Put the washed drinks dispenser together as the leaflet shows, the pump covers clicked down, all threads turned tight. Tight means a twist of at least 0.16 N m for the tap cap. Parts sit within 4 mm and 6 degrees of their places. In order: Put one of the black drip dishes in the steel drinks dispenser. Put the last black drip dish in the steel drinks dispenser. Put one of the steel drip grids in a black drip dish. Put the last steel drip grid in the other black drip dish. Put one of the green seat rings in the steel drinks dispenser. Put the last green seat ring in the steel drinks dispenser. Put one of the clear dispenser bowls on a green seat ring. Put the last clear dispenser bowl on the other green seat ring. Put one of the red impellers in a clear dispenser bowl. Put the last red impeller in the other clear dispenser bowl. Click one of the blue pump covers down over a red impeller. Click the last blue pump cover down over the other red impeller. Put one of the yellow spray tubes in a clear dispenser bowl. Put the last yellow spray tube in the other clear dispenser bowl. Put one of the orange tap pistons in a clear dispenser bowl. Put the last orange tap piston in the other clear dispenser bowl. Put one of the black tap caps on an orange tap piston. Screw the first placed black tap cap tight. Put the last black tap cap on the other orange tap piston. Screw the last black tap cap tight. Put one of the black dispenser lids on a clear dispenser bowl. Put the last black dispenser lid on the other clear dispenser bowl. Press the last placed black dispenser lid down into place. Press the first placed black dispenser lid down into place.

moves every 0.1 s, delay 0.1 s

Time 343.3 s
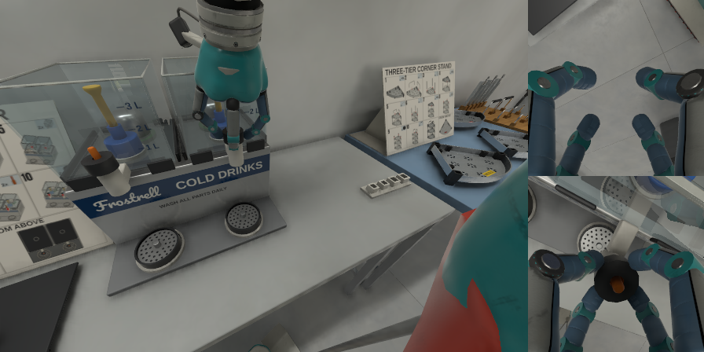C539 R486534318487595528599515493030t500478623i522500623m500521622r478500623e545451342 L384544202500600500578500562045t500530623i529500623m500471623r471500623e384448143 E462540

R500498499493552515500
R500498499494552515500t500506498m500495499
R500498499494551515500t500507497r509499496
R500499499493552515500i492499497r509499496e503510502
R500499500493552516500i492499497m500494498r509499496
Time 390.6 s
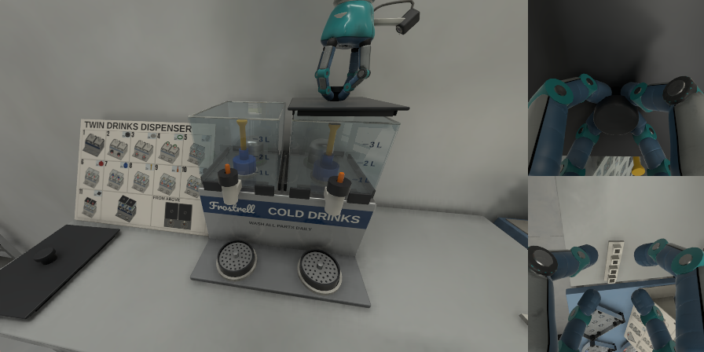C530 R573527271522596520573471562042t500472623i528500623m500528623r472500623e623482223 L532511345497600497558499418017t500515620i514500619m500484620r484500620e464449326 E530530

L500501500499500501500t499476483i471503479m497535466r537502466
Lt499476482i471503479m497535466r537502465
Lt499476482i471503479m497535466r537502465
Lt499476482i471503478m497535466r537502465
Lt499476483i471503479m497535466r537502466
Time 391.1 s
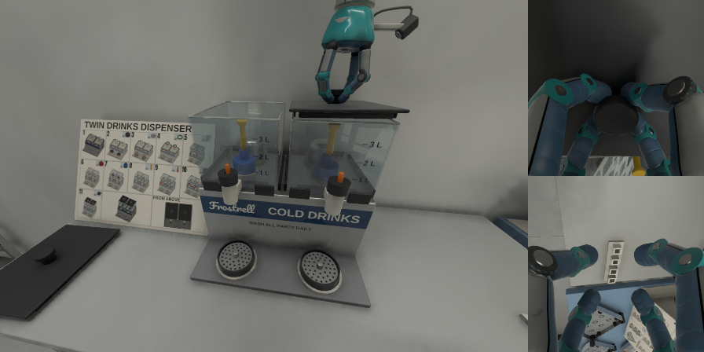C530 R573527271522596520573471562042t500472623i528500623m500528623r472500623e623482223 L532513345496600496558499419017t500515620i514500619m500484620r484500620e465450326 E530530

L499498499t500487492i484502491m498522486r522502486
Lt500500499i499500500m500501500r501500500
Lt500501500i501500500m500499500r499500500
Lt500502500i502500500m500498500r498500500
Lt500503500i503500500m500498500r498500500
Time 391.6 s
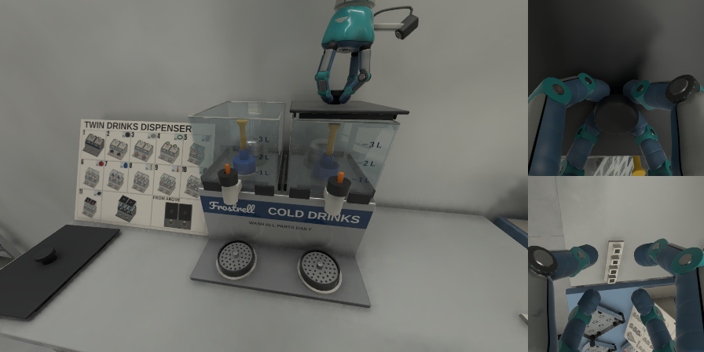C530 R573527271522596520573471562042t500472623i528500623m500528623r472500623e623482223 L532513345496600496558499418022t500517620i516500620m500482621r482500621e466450326 E530530

Lt500508501i508500501m500493500r493500500
L500497499t500511502i512500502m500490501r490500501
Lt500508502i512500502m500490502r490500502
Li507500502m500494502r495500502
Lt500502501i502500501
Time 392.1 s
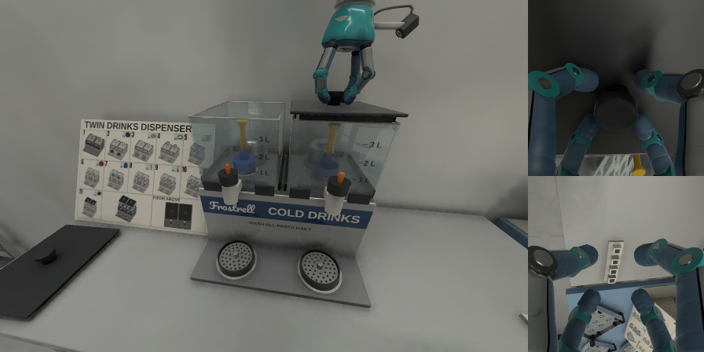C530 R573527271522596520573471562042t500472623i528500623m500528623r472500623e623482223 L532512345496600496558499418043t500528622i529500622m500472622r471500622e466450326 E530530

hold
hold
hold
hold
L499489499
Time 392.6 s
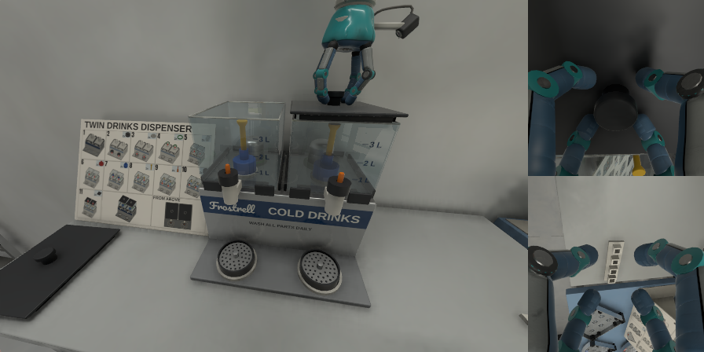C530 R573527271522596520573471562042t500472623i528500623m500528623r472500623e623482223 L532512345496600496558499418045t500529623i529500623m500470623r471500623e466450326 E530530

L498480499
L491478498500499500500
L480481497500497500500
L466482496500493500500
L456483495500489500500
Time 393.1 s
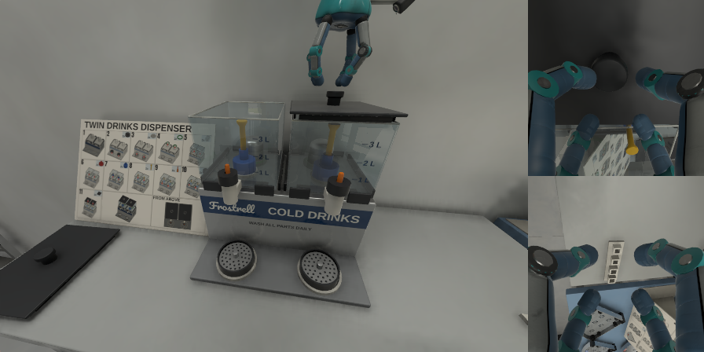C530 R573527271522596520573471562042t500472623i528500623m500528623r472500623e623482223 L526504345496600496560499420045t500529623i529500623m500470623r471500623e461446326 E530530

L449486494500486500500
L447490494500485500500e447483500
L447495494500485501500e448487497
L447500493500485501500
L447505494501485500500
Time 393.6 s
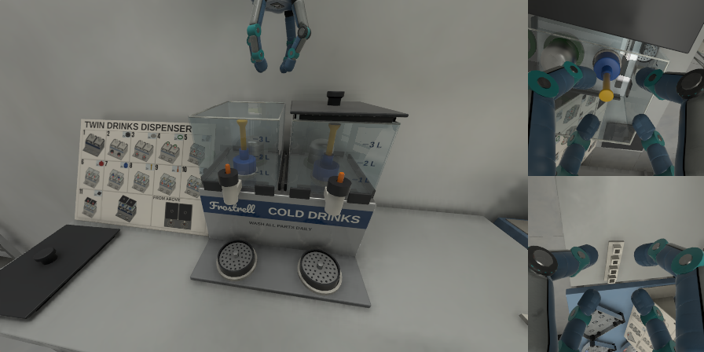C530 R573527271522596520573471562042t500472623i528500623m500528623r472500623e623482223 L499499342497600496579500439045t500529623i529500623m500470623r471500623e434437328 E530530

L447508494501485500500
L448510494500486501500
L449512493500486501500
L449515494500485500500
L449516494500485500500
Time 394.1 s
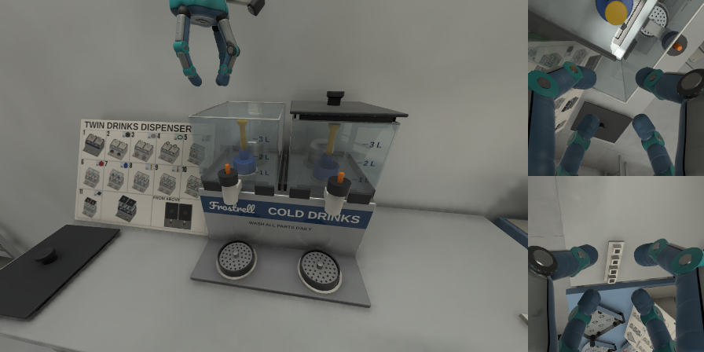C530 R573527271522596520573471562042t500472623i528500623m500528623r472500623e623482223 L471505338498600496593500462045t500529623i529500623m500470623r471500623e406439322 E530530

L449517493500485500500
L451518492501486500500
L451520491501486501500
L452521491500485501500
L453523490500485500500
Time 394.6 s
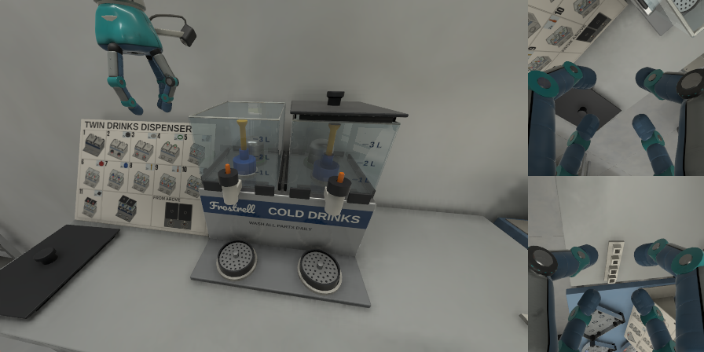C530 R573527271522596520573471562042t500472623i528500623m500528623r472500623e623482223 L445515334499600497599501489045t500529623i529500623m500470623r471500623e382446309 E530530

L454524490501485500500
L454525489501486500500
L455525488501486500500
L455527487500485500500e480510464
L457527487500485500500
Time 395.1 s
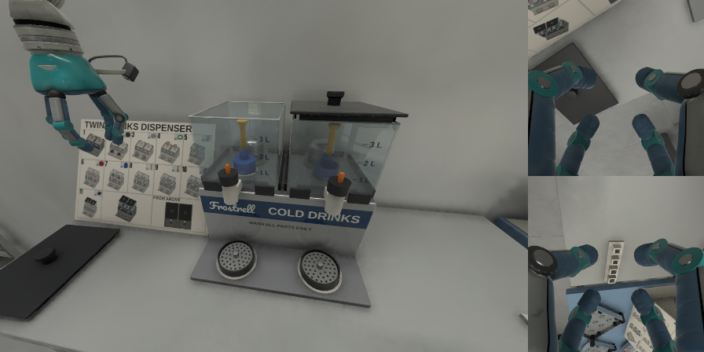C530 R573527271522596520573471562042t500472623i528500623m500528623r472500623e623482223 L420529328500600498599500517045t500529623i529500623m500470623r471500623e367451290 E530530

L458528487501485500500
L458530486501485501500
L459531486500486501500
L460533486500486500500
R500499500 L462535488501485500500e502490499
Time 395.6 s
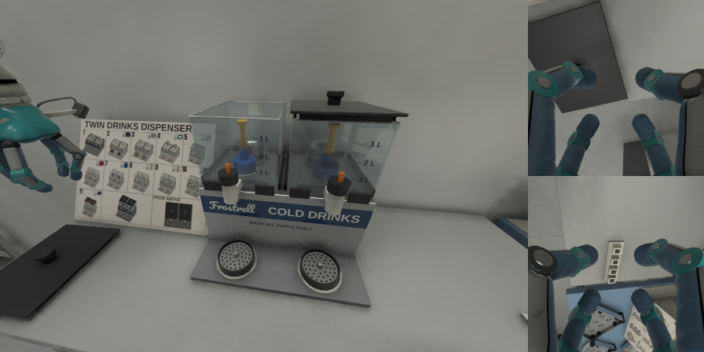C530 R573527271522596520573471562042t500472623i528500623m500528623r472500623e623482223 L398546321500600498590501543045t500529623i529500623m500470623r471500623e361453275 E530530

L465536488501485500500e507487513
L468539489501487500500e510491526
L472542491501489500500e510502533
L478544493500493500500e511510539
L485543495
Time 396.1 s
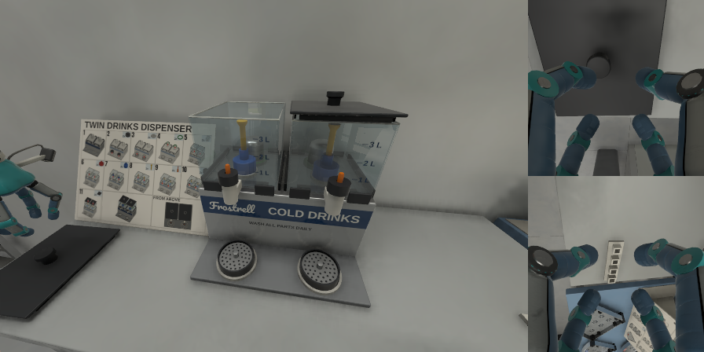C530 R573527271522596520573471562042t500472623i528500623m500528623r472500623e623482223 L380568315500600500577500563045t500529623i529500623m500470623r471500623e364450283 E530530

L493535496
L498524499
L500511500
hold
hold
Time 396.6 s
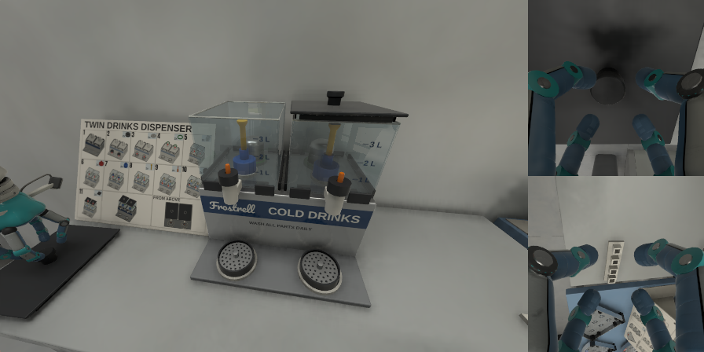C530 R573527271522596520573471562042t500472623i528500623m500528623r472500623e623482223 L377582314500600499577500564045t500529623i529500623m500470623r471500623e368458298 E530530

hold
hold
hold
L500499500
L500500501
